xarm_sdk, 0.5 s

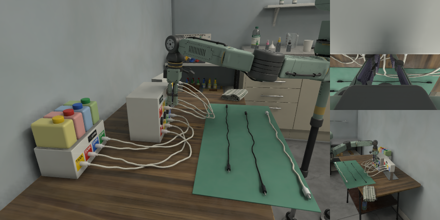R 837 -140 893, 7 -3 -100, -31 -95 1, 26. Base. Camera 957 809 1229, -8 -92 -37, -99 10 -4
arm.set_servo_cartesian([837.1, -139.6, 893.4, 179.6, -4.3, -18.3])
arm.set_gripper_position(188)
base.move(0.0, 0.0, 0.0)

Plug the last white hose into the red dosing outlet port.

arm.set_servo_cartesian([781.0, -116.2, 919.5, 179.8, -4.9, -2.4])
base.move(0.1, 0.0, 0.0)
